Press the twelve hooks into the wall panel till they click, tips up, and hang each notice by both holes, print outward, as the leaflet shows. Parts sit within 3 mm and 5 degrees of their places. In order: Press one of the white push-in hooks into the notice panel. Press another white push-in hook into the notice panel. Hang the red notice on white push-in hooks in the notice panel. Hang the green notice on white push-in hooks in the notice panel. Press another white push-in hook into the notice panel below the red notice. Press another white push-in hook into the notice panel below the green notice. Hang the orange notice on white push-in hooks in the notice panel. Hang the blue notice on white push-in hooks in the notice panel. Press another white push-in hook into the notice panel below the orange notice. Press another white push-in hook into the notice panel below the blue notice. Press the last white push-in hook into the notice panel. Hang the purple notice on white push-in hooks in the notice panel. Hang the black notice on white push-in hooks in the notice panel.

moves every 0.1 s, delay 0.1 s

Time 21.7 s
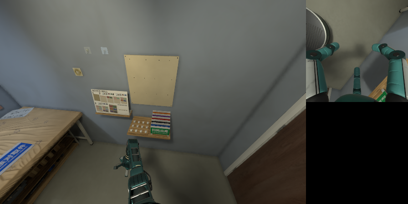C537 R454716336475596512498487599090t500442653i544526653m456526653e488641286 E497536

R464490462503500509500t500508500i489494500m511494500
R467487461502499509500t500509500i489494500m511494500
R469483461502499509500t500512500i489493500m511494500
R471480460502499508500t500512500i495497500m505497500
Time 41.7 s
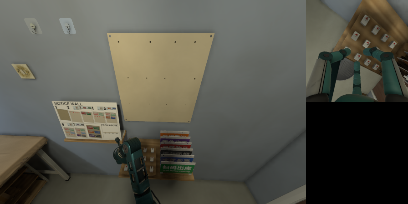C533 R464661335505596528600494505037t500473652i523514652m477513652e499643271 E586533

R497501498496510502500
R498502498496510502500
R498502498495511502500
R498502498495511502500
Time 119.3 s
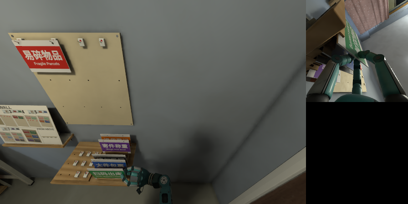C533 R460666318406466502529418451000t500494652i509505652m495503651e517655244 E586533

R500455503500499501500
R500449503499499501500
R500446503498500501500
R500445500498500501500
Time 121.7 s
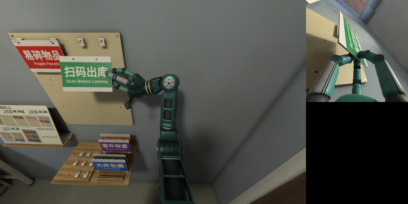C533 R459532351408464515535407489000t500494652i509505652m495503651e518596311 E586533

R500457514494502501500t500525483i470483475m528484475
R500475515t500522485i473484479m525486479
R501492516499501500500
R501500511
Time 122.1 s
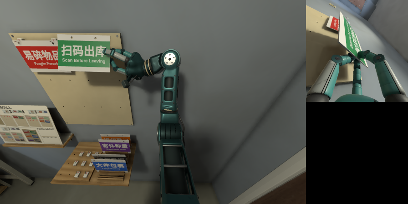C533 R459515358408465519535406497000t500494652i509505652m495503651e518577315 E586533

hold
hold
hold
hold
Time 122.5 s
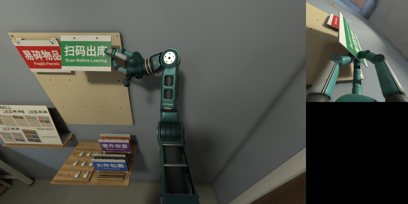C533 R459515360408465520535406496000t500494652i509505652m495503651e518576315 E586533

R499502503500499500500
R498504507
R499504508
R500504507
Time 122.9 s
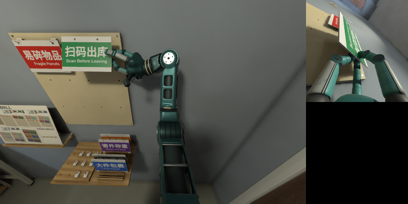C533 R459516362408465519535406497000t500494652i509505652m495503651e517575315 E586533

R501504507499500500500
R501504508
R500503508500500500500
R500503507
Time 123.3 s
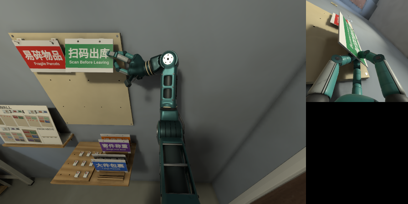C533 R459518365408465519535406498000t500494652i509505652m495503651e517575315 E586533

R500503506
R500502504
hold
hold
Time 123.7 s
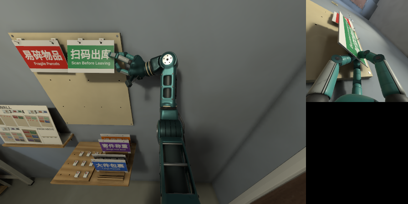C533 R459519368408465519535406497000t500494652i509505652m495503651e517574315 E586533

R500500500i473485479
Rt500514490i480489486m517490486
Rt500500497i495497496m502499496
Rt500489500i505503500m491505501
Rt500488501i507504501m490506502
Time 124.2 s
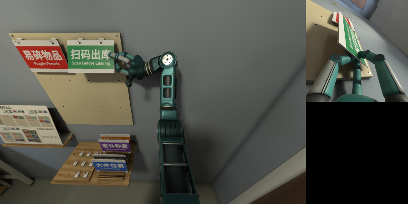C533 R459519368408465519535406497000t500493651i510506652m494503651e517574315 E586533

Rt500489502i507504501m490506503
Rt500495501i504502501m495503501
Rt500499500i501500500
R500500499501501499500t500501500
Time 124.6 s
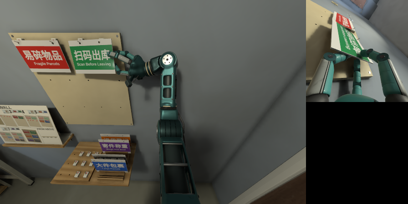C533 R459519368408465519535406497022t500480653i517510652m484509653e517574315 E586533

R500500499503505497500
R499500500506510494500t500501500
R499500501509513493500
R499501502510514494500
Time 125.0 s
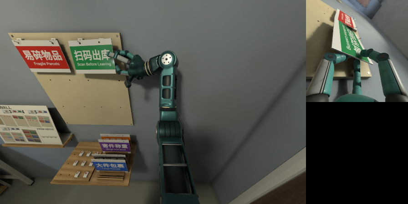C533 R459519368408469525530405490021t500481652i516509652m484509652e517575315 E586533

R500501503511514495500
R500501504511514495500
R499502504511514495500
R499502504512514496500
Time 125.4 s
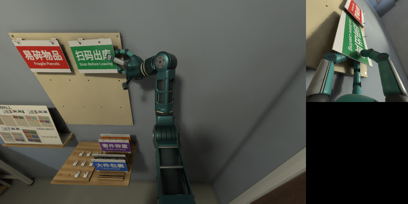C533 R459520370413471539518406470021t500481652i516509652m484509652e513580315 E586533

R498501504513514497500
R499501504512513497500
R504501502507508498500
R511500500502503500500
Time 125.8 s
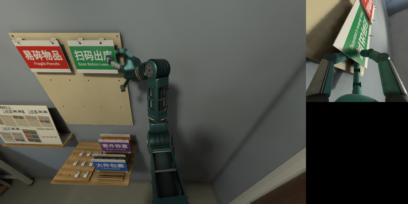C533 R458520372420467550504413450021t500481652i516509652m484509652e508586313 E586533

R517499498
R520500496t500497500i502501500m498501500
R521500488500500500500t500491500i507504500m493504500
R521501482m493504500
